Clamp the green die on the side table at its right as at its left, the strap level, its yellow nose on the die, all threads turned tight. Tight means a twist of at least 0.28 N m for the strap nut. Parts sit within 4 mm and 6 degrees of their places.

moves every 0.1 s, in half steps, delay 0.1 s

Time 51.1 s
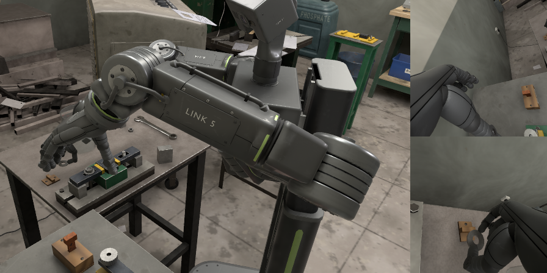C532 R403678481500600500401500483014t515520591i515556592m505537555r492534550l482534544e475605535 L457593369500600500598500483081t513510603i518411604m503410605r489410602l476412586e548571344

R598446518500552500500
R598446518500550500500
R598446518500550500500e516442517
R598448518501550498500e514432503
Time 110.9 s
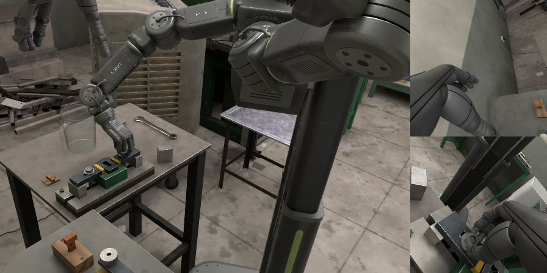C532 R449667488500600500592500460012t511525604i520552605m505548605r492533555l482533549e477579528 L457543369500600500598500483081t513510603i518411604m503410605r489410602l476412586e548522344

R499496506498646499500t506520493r500500498l501500498
R500496504497646501500r500500498
R502496505497644501500r500500498l500500498
R504496502496628500500
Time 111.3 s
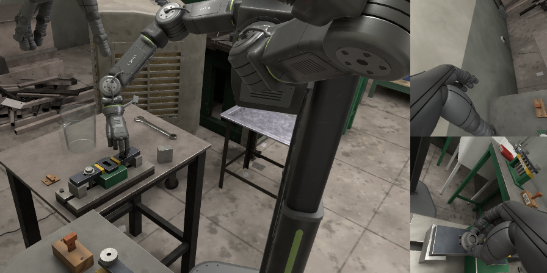C532 R448667489500600501528501404009t511527604i521551605m504547605r492533551l483533547e483577547 L457543369500600500598500483081t513510603i518411604m503410605r489410602l476412586e548522344

R505496503496612500500i497489496m500493496r500500498l500500498
R505496503496596500500
R504496500496602500500e473440464
R505496503498616499500e481468470
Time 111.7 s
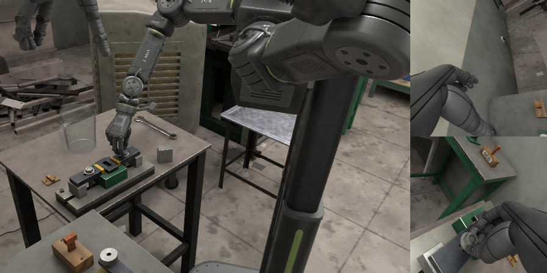C532 R448667489500600499464500407009t512527604i520552605m504546604r492533549l482533544e482567550 L457543370500600500598500483081t513510603i518411604m503410605r489410602l476412586e548522344

R505498507503632499500t506521492m500495497r500501499l500501499e498510495
R509500509506640496500t508523492i499493497m500496498e517560515
R511500505506644496500e536606527
R513500506505646494500e536622509
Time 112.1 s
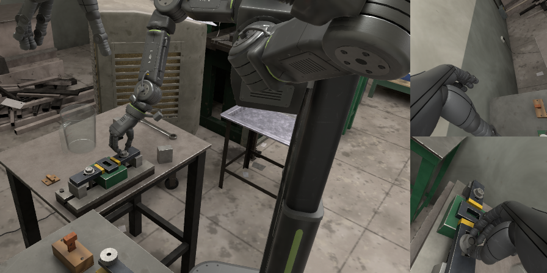C532 R448667489499600497414497450010t510525604i520550605m505545604r492534548l482534544e481566549 L457543370500600500598500483081t513510603i518411604m503410605r489410602l476412586e548522344

R513500505503646495500t509522492i498492497r500501499l500501499e518606473
R513500502503646495500e485560428
R513500496502646496500i498489496m500494497e446490376
R509500496503644499500e429440343
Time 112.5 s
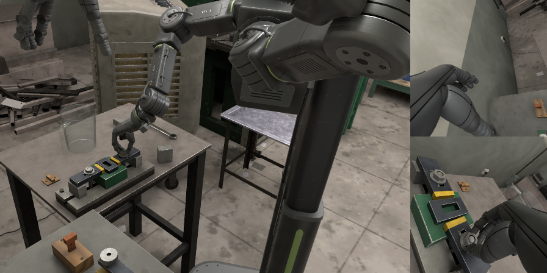C532 R449667490500600498401500517010t512527604i520552605m505546604r492534548l482534543e484582547 L457542370500600500598500483081t513510603i518411604m503410605r489410602l476412586e548522344

R506498496504618502500t505520492r499501500e441434358
R504496497504576502500
hold
hold
